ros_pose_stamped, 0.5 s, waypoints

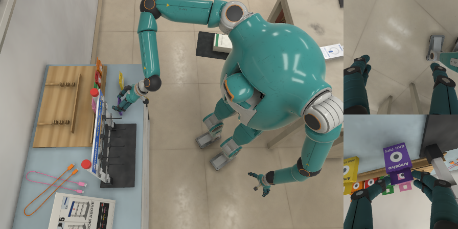R 547 -309 880, 62 -36 -70, 61 78 14, 46, tips 0 -30 145, 12 31 147, -12 36 147. L 31 364 351, 0 0 -100, 2 -100 0, 126, tips 0 75 145, 12 -74 147, -12 -74 147. Base. Camera 629 243 1916, -23 -33 -92, -85 53 3
right_pose: {position: {x: 0.5474, y: -0.3090, z: 0.8803}, orientation: {x: 0.328, y: 0.862, z: -0.063, w: 0.381}}
right_gripper: {position: 0.0461}
right_thumb: {thumb_x: 0.0000, thumb_y: -0.0298, thumb_z: 0.1455}
right_index: {index_x: 0.0115, index_y: 0.0308, index_z: 0.1468}
right_middle: {middle_x: -0.0115, middle_y: 0.0358, middle_z: 0.1468}
left_pose: {position: {x: 0.0306, y: 0.3643, z: 0.3515}, orientation: {x: 1.000, y: 0.012, z: 0.002, w: 0.001}}
left_gripper: {position: 0.1261}
left_thumb: {thumb_x: 0.0000, thumb_y: 0.0751, thumb_z: 0.1455}
left_index: {index_x: 0.0115, index_y: -0.0740, index_z: 0.1466}
left_middle: {middle_x: -0.0115, middle_y: -0.0740, middle_z: 0.1466}
base: {forward: 0.0000, left: 0.0000, turn_left: 0.000}

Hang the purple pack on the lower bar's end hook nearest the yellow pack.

right_pose: {position: {x: 0.5421, y: -0.2956, z: 0.9171}, orientation: {x: 0.328, y: 0.862, z: -0.063, w: 0.381}}
right_gripper: {position: 0.0306}
right_thumb: {thumb_x: 0.0000, thumb_y: -0.0251, thumb_z: 0.1446}
right_index: {index_x: 0.0115, index_y: 0.0274, index_z: 0.1461}
right_middle: {middle_x: -0.0115, middle_y: 0.0360, middle_z: 0.1462}
left_pose: {position: {x: 0.0304, y: 0.3642, z: 0.3514}, orientation: {x: 1.000, y: 0.012, z: 0.002, w: 0.001}}
base: {forward: 0.0000, left: -0.0002, turn_left: 0.000}
